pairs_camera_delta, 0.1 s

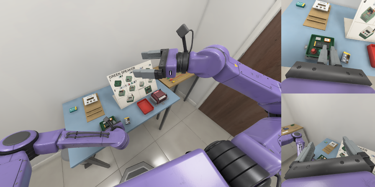R 3 -110 346, -93 -8 35, 27 -80 53, 94. L -184 200 619, -42 -4 91, 84 -40 37, 12. Base. Head -19 48. Camera 696, 0 -67 -74

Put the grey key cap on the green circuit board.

R: position x=-1 y=+0 z=+0 | L: position x=+3 y=+6 z=+5 rotation rx=+0.0 ry=-0.3 rz=-0.4 grip=-12
